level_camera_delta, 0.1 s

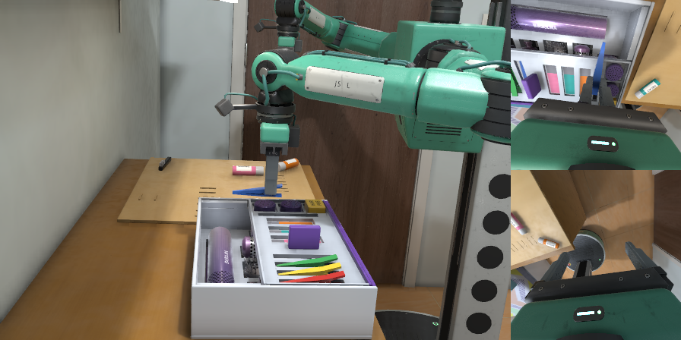R 101 206 1762, 0 100 0, 12 0 99, 110. L 42 314 984, 0 100 0, 1 0 100, 13. Base. Camera 448, 1 28 96, 100 -5 0

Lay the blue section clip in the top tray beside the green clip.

R500500500 L524490439499496499497 B500500500
